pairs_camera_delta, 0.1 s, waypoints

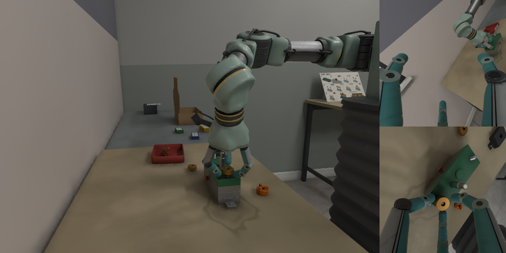R 95 103 620, 8 80 60, 92 -28 26, 37, tips 0 -26 146, 23 14 147, -23 13 146. L 273 -42 208, -89 2 46, 46 0 89, 142, tips 0 82 147, 71 -41 147, -71 -41 147. Base. Camera 337, -2 -97 -23

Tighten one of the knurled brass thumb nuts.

R: position x=+2 y=+0 z=+1 rotation rx=-1.3 ry=-49.9 rz=-12.2 grip=-1 thumb thumb_x=+0 thumb_y=+0 thumb_z=+0 index index_x=+0 index_y=+0 index_z=+0 middle middle_x=+0 middle_y=+0 middle_z=+0 | L: position x=+0 y=-1 z=+1 rotation rx=-0.1 ry=+0.0 rz=+0.0 | base forward=+0 left=+0 turn_left=+0.0
